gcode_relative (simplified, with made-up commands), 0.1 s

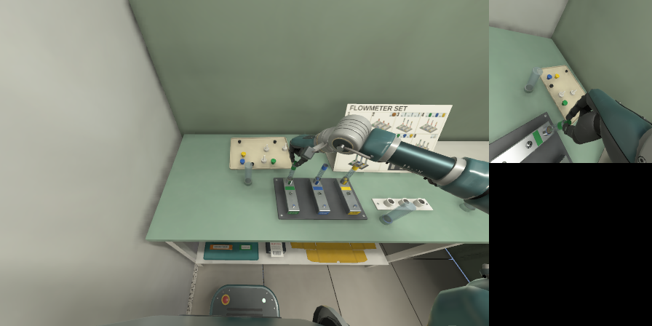R 513 -178 1027, 0 -1 -100, 86 51 0, 0, tips 15 36 124, 16 57 125, 6 44 67, -10 41 60, -22 41 54. Base. Camera 130 -3 1475, 64 1 -77, 2 -100 0

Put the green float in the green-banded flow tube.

G91 G1 X0.0 Y-0.1 Z-1.8
